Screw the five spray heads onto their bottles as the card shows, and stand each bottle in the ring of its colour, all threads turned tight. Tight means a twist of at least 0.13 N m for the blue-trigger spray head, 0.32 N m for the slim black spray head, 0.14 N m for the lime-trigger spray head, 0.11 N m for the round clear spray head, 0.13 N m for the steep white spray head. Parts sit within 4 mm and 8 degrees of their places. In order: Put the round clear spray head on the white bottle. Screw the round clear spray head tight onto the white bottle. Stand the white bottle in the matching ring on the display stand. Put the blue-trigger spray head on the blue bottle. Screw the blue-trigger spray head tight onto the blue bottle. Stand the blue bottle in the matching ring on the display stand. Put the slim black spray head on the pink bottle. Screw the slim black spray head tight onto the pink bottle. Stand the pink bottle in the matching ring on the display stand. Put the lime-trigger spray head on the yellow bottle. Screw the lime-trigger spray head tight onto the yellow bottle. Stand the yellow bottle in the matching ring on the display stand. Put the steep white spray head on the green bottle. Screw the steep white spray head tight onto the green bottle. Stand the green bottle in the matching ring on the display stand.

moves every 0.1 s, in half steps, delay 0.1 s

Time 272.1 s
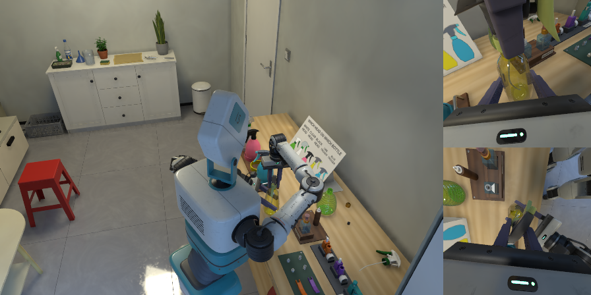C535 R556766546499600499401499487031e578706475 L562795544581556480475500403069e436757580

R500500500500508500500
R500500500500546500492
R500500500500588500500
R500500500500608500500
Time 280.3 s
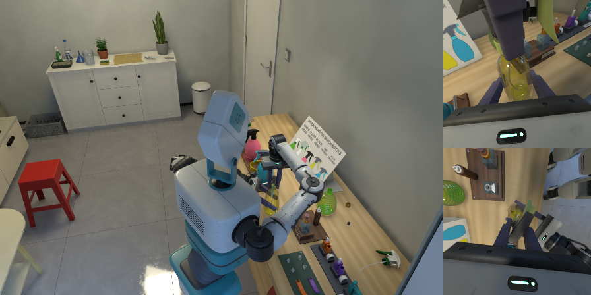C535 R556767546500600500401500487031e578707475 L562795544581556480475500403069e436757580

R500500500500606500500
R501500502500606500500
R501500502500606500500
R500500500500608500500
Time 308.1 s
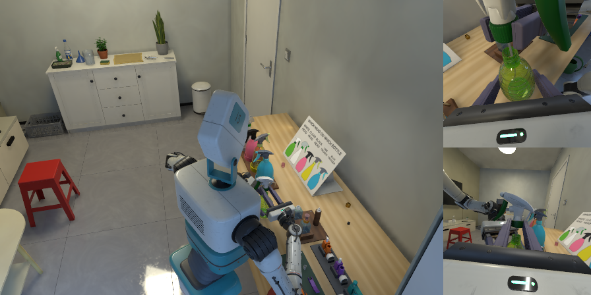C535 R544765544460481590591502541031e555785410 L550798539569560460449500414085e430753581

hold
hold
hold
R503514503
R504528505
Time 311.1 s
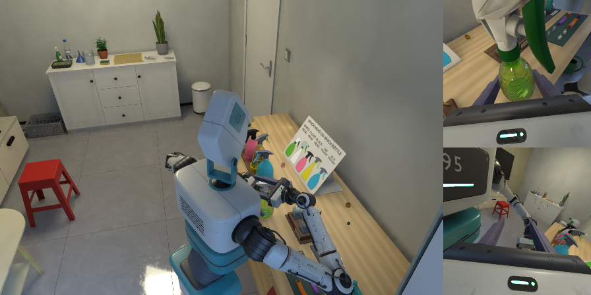C535 R523732515425524562559482579070e590753408 L550798539569560460449500414085e430753581

R482466492490478474500
R491478499490478472500
R497488503489478470500
R503498509491480469500
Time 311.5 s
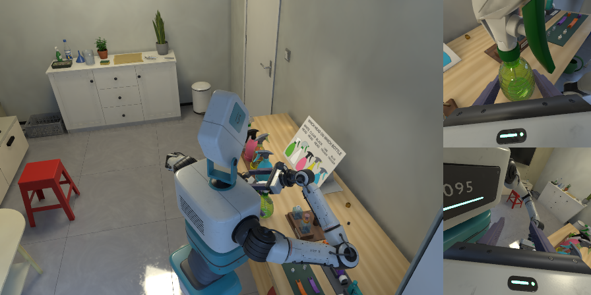C535 R519725513423545546540478589070e598739424 L550798539569560460449500414085e430753581

R510506516494482470500
R516514522493482469500
R522522526493484469500
R527530528493484469500
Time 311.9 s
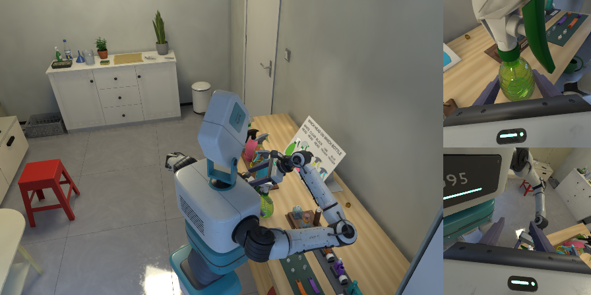C535 R522727517431565531521477595070e598726439 L550798539569560460449500414085e430753581

R530534530492484467500
R531534531494484466500
R531532533494486466500
R533532533494486466500
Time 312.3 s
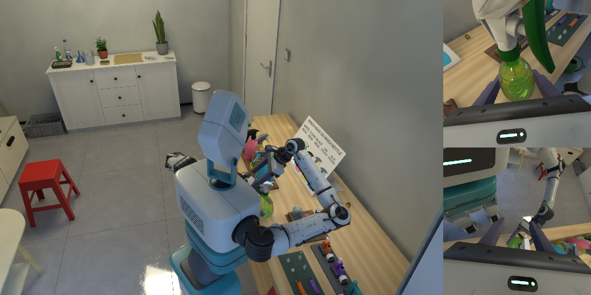C535 R528734524445581520503479598070e595717450 L550798539569560460449500414085e430753581

R533532533494484466500
R534532535494484466500
R534532535494484466500
R533532533495484468500
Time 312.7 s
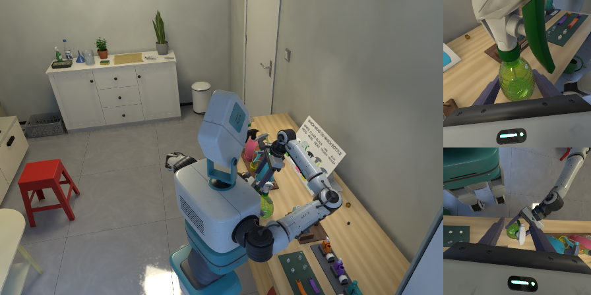C535 R535741531466594510487485598070e589709461 L550798539569560460449500414085e430753581

R533530533495484468500
R534528535494486466500e461466540
R531526533495486468500e461456533
R528524530494488472500e465464526
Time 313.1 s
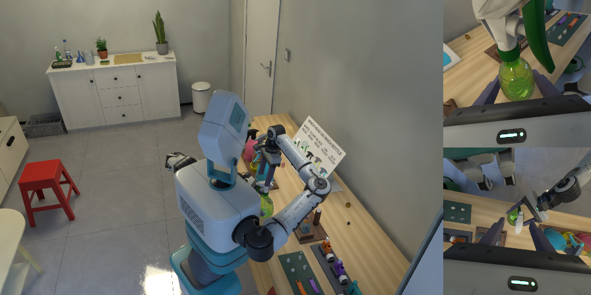C535 R543748538489599502473495596070e581702470 L550798539569560460449500414085e430753581

R520534520498492482500
R510556509499496492500
R503572501
R500580500
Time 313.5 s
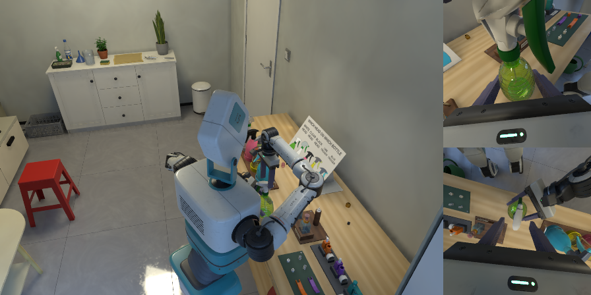C535 R546758542500600499467501594070e576700475 L550798539569560460449500414085e430753581

R500574500
R500560500
R500538500
R500516500
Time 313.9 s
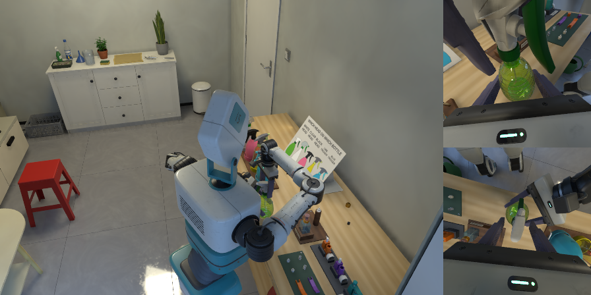C535 R546772542500600499467501594070e578708475 L550798539569560460449500414085e430753581

hold
hold
R500500500500500500492
hold
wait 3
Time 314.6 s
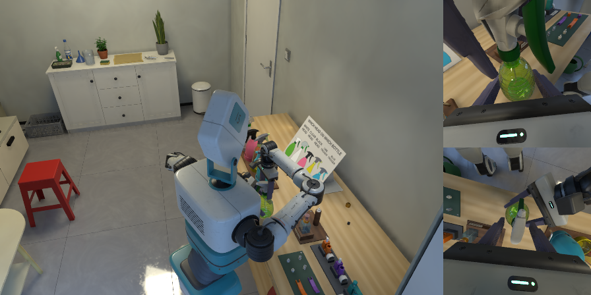C535 R546773542500600500467501594069e578709474 L550798539569560460449500414085e430753581

R500500500500500500492
hold
R500500500500500500492
hold
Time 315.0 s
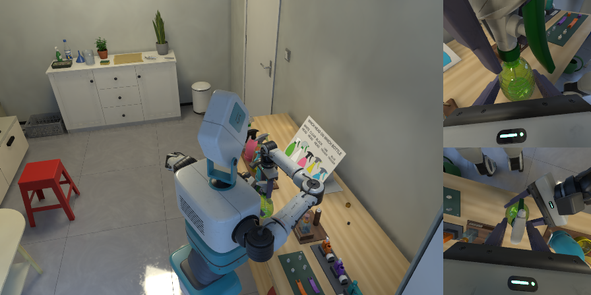C535 R546773542500600500467501594054e578709474 L550798539569560460449500414085e430753581

R500500500500500500492
hold
R500500500500500500492
hold
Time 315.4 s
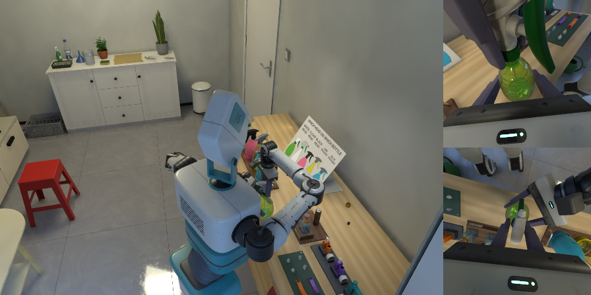C535 R546773542500600500467501594038e578709474 L550798539569560460449500414085e430753581

R500500500500500500492
hold
hold
R500500500500524500500
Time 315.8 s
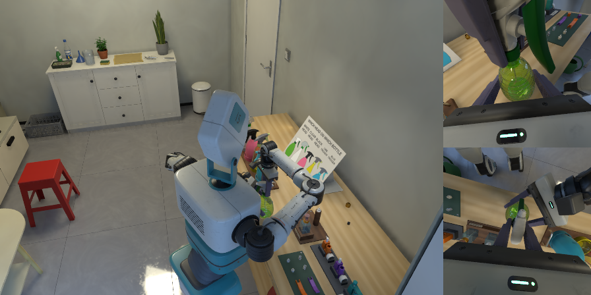C535 R546773542500600500467501594031e578709474 L550798539569560460449500414085e430753581

R500500500500564500500
R500500500502594499500
R501500502501604497500
R501500502501604497500
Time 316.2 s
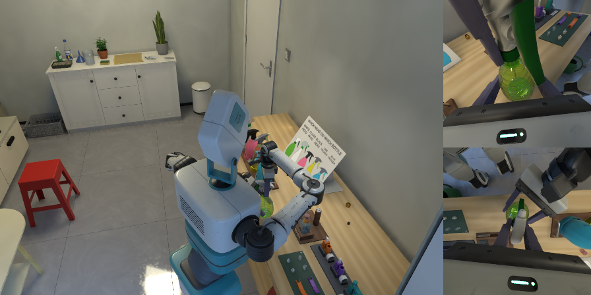C535 R546773542500600499508501600031e578709474 L550798539569560460449500414085e430753581

R501500502502604499500
R501500502502604499500
R501500502501604497500
R501500502501604497500
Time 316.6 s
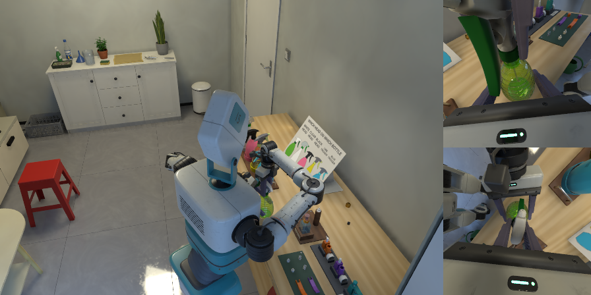C535 R546773541500600499576501565031e578708474 L550798539569560460449500414085e430753581

R501500502501604497500
R503500501501606497500
R503500501501606497500
R503500501501604497500
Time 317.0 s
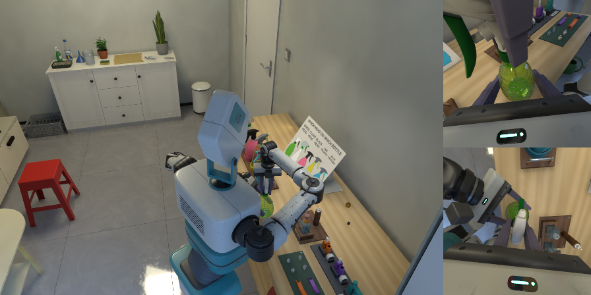C535 R546773542500600499600500492031e578707474 L550798539569560460450500414085e430753581

R503500501501604497500
R503500501499604498500
R503500501499604498500
R504500501499606498500
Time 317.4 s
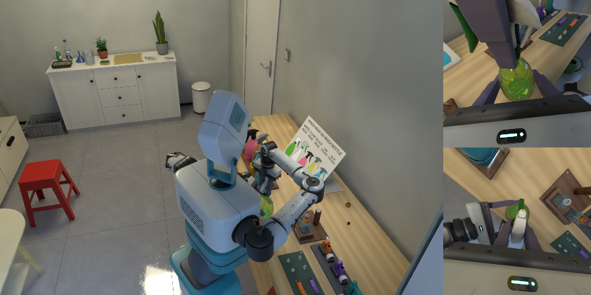C535 R546774542499600499565500424031e578706474 L550798539569560460450500414085e430753581

R504500501499606498500
R504500501499604498500
R504500499499604496500
R504500499499604498500
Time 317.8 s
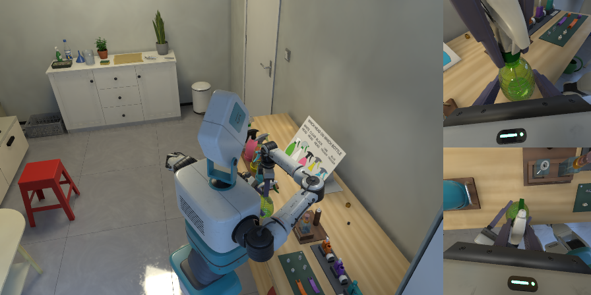C535 R546774542499600500492500400031e578705474 L550798539569560460450500414085e430753581

R504500499499604498500
R502500499497582499500
R502500499497540499500
hold
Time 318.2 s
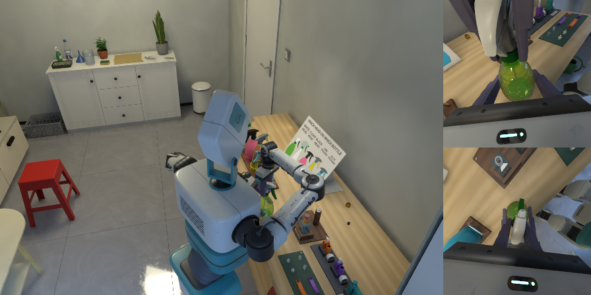C535 R546774542499600500428500431031e578703474 L550798539569560459449500414085e430753581

hold
R502500499499500498510
R502500499499500498509
hold
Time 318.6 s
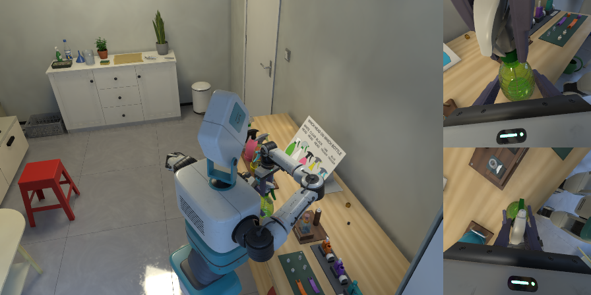C535 R546774542500600500425500434031e578703474 L550798539569560459449500414085e430753581

hold
hold
hold
R500500500500492500500
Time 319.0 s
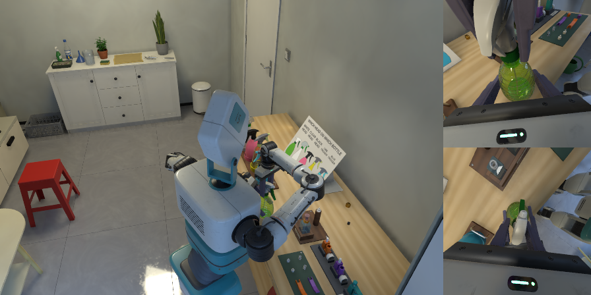C535 R546774542500600500425500434040e578703474 L550798539569560460449500414085e430753581

R500500500500454500500
R500500500498412501500
R498502501498392501500
R498502501501390502500
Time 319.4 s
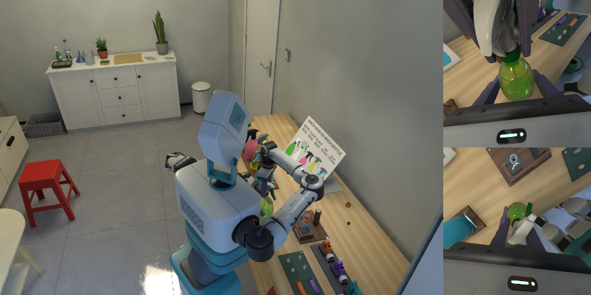C535 R546774542500600499461499408040e578704474 L550798539569560460449500414085e430753581

R500500500501390502500
R502500499500390500500
R500500500500388500500
R500500500500388500500
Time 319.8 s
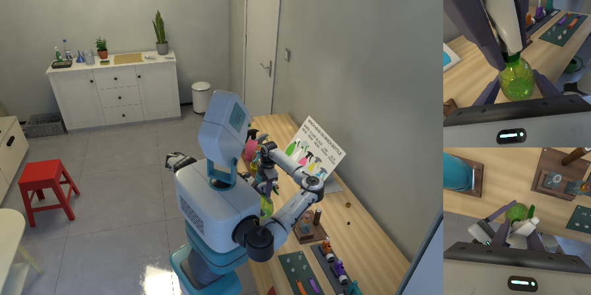C535 R546774542500600499541499409040e578705474 L550798539569560460449500414085e430753581

R500500500498390501500
R501500502498390501500
R501500502501388502500
R500500500501388502500
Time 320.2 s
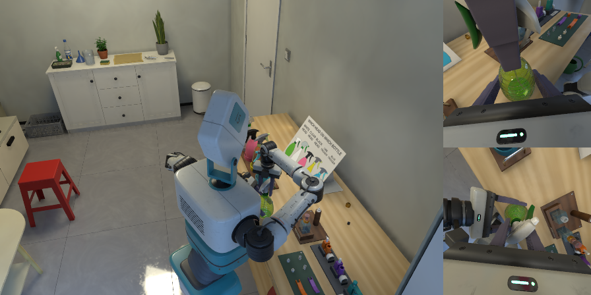C535 R546774542501600499595499470040e578707475 L550798539569560460449500414085e430753581

R500500500500390500500
R500500500500390500500
R500500500498388501500
R500500500498388501500
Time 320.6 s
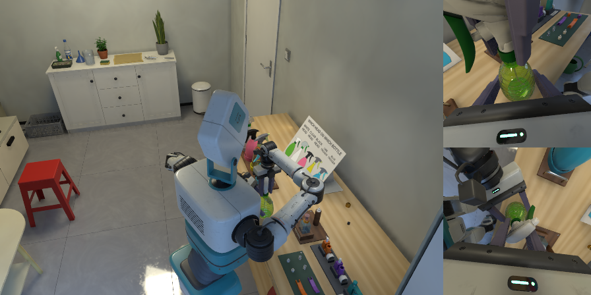C535 R546774542501600500586500550040e578708474 L550798539569560460449500414085e430753581

R500500500500390500500
R500500500501390502500
R500500500499390503500
R501500502498390501500
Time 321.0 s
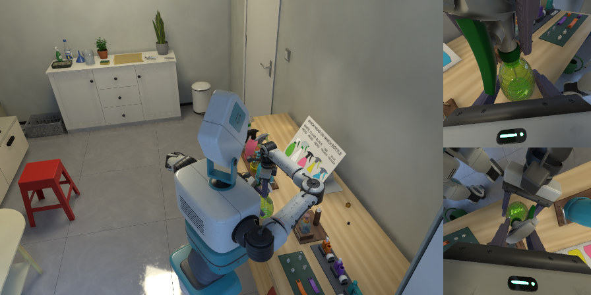C535 R546774542500600500520500598040e578709474 L550798539569560460449500414085e430753581

R500500500500388500500
R500500500500388500500
R500502500500390500500
R501502502498390501500
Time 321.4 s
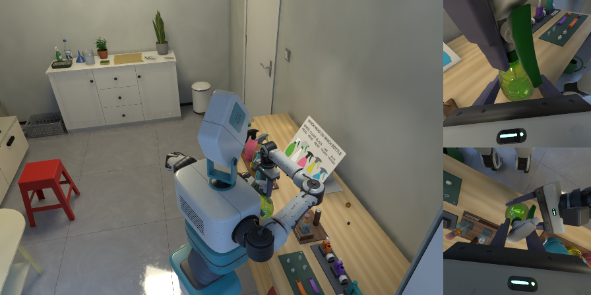C535 R546774542501600500441500581040e579709474 L550798539569560460449500414085e430753581

R500500500498388501500
R500500500501388502500
R500500500501390502500
R500500500500398500500
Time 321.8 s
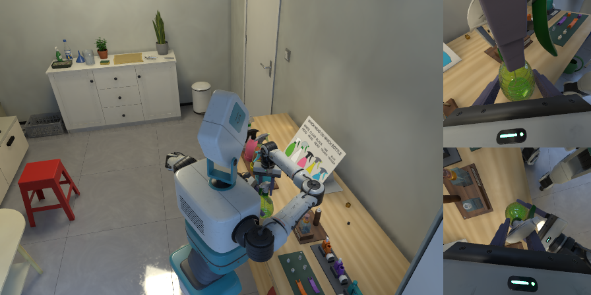C535 R546774542500600500401500510040e579710474 L550798539569560460449500414085e430753581

R500500500500436500500
R500500500500476500500
hold
R500500500500500500492
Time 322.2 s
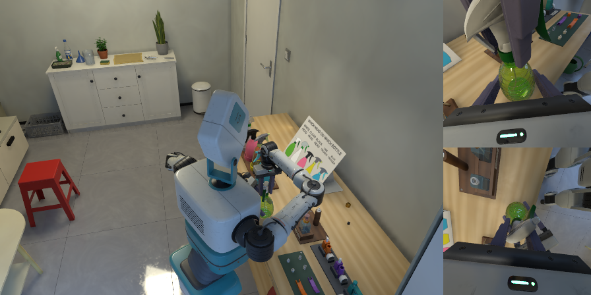C535 R546774542500600500404500471040e579710474 L550798539569560460449500414085e430753581

hold
hold
hold
R502500499500500500492
hold
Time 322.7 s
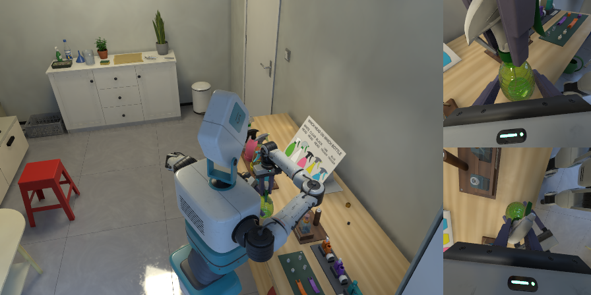C535 R546774542500600500404500471031e579710474 L550798539569560460449500414085e430753581

R503500501499508498492
R503500501499546498500
R503500501499588498500
R502500499501608497500
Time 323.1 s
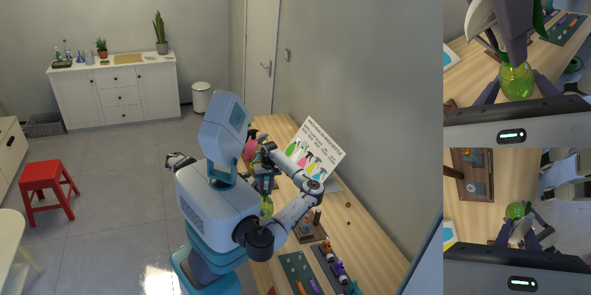C535 R546774542500600499400500495031e578710474 L550798539569560460449500414085e430753581

R500500500501612497500
R500500500499610498500
R501500502499610498500
R500500500501612497500
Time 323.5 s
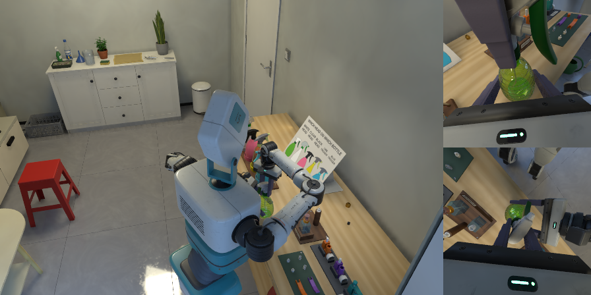C535 R546774542500600499429500570031e578710474 L550798539569560460449500414085e430753581

R500500500501612497500
R500500500501610497500
R501500502499610498500
R501500502499610498500
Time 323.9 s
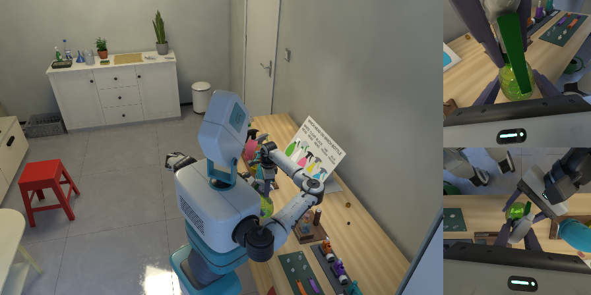C535 R546774542500600499504500600031e578709474 L550798539569560460449500414085e430753581

R502500499501612497500
R502500499501612497500
R502500499501610497500
R501500502499610498500
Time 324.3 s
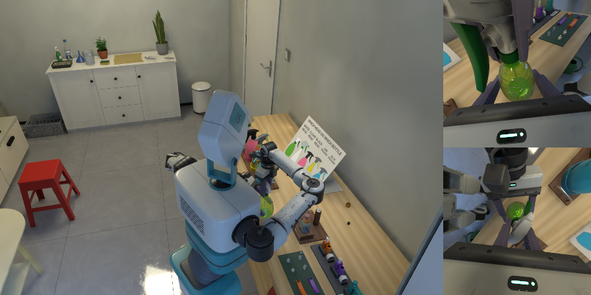C535 R546774542500600499577500564031e578708474 L550798539569560460449500414085e430753581

R501500502499612498500
R503500501499612498500
R502500499501612497500e499502503
R502500499501612497500
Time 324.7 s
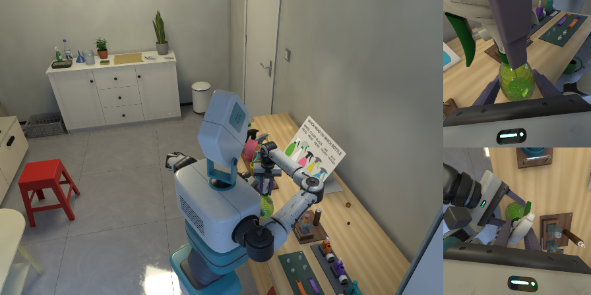C535 R546774542500600499599500485031e578707474 L550798539569560459450499414085e430753581

R503500501499610498500
R503500501499610498500
R503500501499612498500
R502500499499612498500
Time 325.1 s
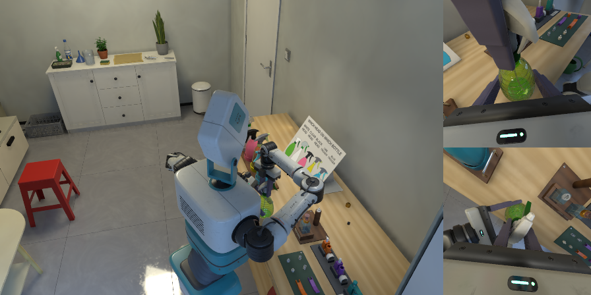C535 R546774542500600499556499417031e578707474 L550798539569560459449500414085e430753581

R503500501499612498500
R502500499499610498500
R502500499499610498500
R502500499499612498500
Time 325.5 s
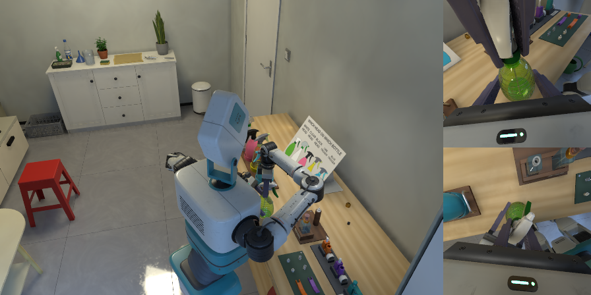C535 R546774542500600499476499403031e578705474 L550798539569560460449500414085e430753581

R502500499499604498500
R502500499499564498500
R502500499500524500500
hold
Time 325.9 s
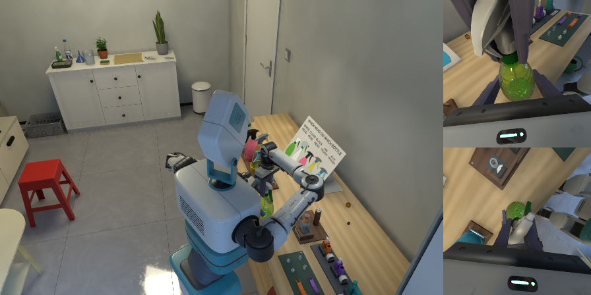C535 R546775542500600500425499434031e578704474 L550798539569560460449500414085e430753581

hold
R502500499499498498510
R502500499499498498509
hold
hold
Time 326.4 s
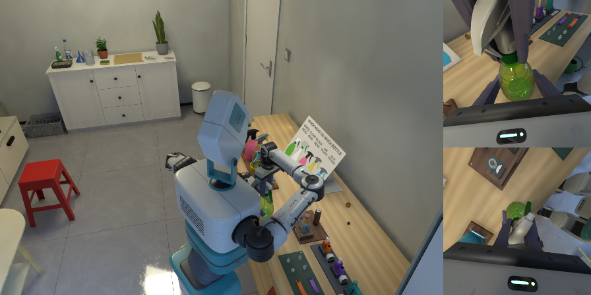C535 R546775542500600500425500434031e578704474 L550798539569560460450500414085e430753581

hold
R498500501500500500500
R498500501500492500500
R498500501500454500500
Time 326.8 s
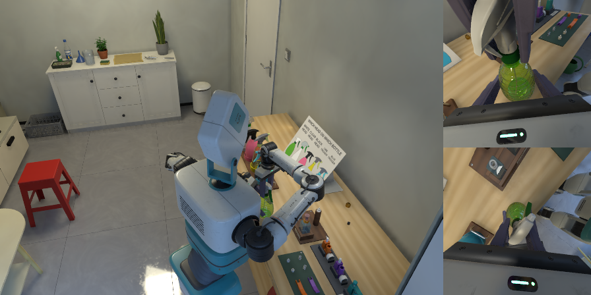C535 R546775542500600500425500434040e578704474 L550798539569560460449500414085e430753581

R500500500500412500500
R500500500498392501500
R500500500498390501500
R500500500501390502500
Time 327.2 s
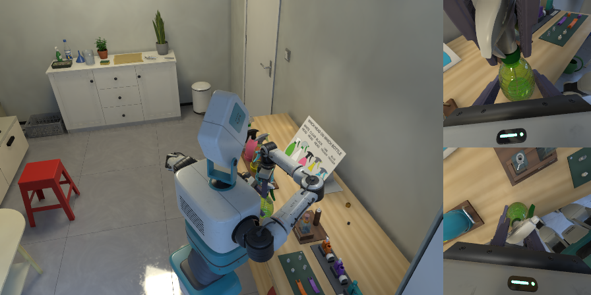C535 R546774542500600499470499404040e578705474 L550798539569560460449500414085e430753581

R500500500501390502500
R500500500500388500500
R501500502500388500500
R500500500500390500500
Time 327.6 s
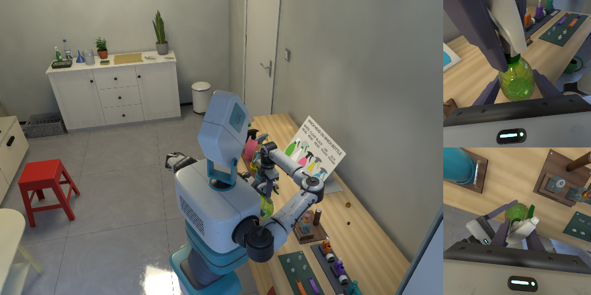C535 R546774542500600499551499414040e578706474 L550798539569560460449500414085e430753581

R500500500498390501500
R500500500498388501500
R500500500501388502500
R500502500501390502500
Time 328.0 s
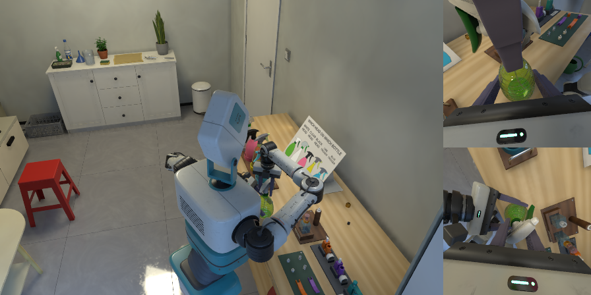C535 R546774542501600499598499480040e578707475 L550798539569560460449500414085e430753581

R500502500500390500500
R501500502500388500500
R500500500498388501500
R500500500498390501500
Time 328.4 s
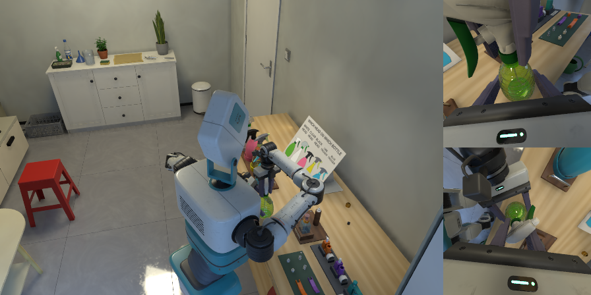C535 R546775542501600500580500560040e578709474 L550798539569560460449500414085e430753581

R500500500500390500500
R500500500500390500500
R500500500498390501500
R500500500498388501500
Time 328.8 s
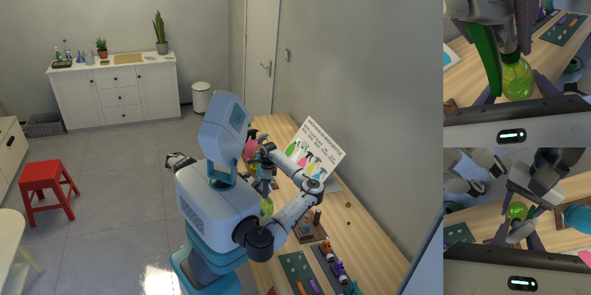C535 R546774542501600500510500599040e578709474 L550798539569560460449500414085e430753581

R501500502501388502500
R500500500501390502500
R500500500498390501500
R500500500498388501500
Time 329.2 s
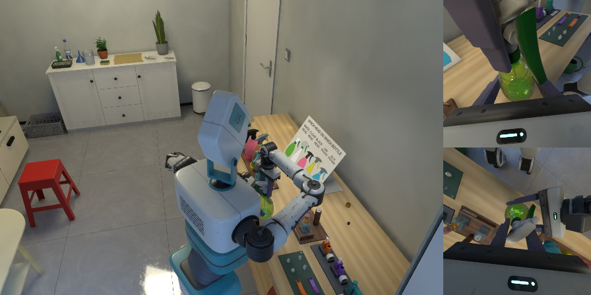C535 R546774542500600500433500574040e579710474 L550798539569560460449500414085e430753581

R501500502500388500500
R500500500500390500500
R500500500500398500500
R500500500500436500500
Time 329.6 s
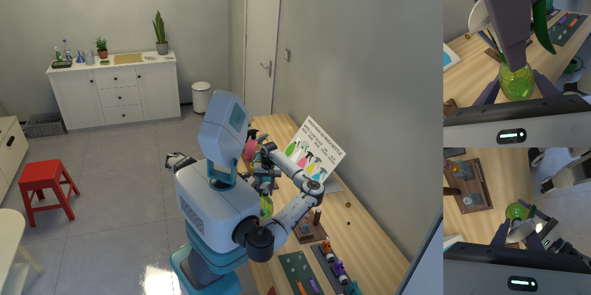C535 R546774542500600500400500500040e579711474 L550798539569560460449500414085e430753581

R500500500500476500500
hold
R500500500500500500492
hold
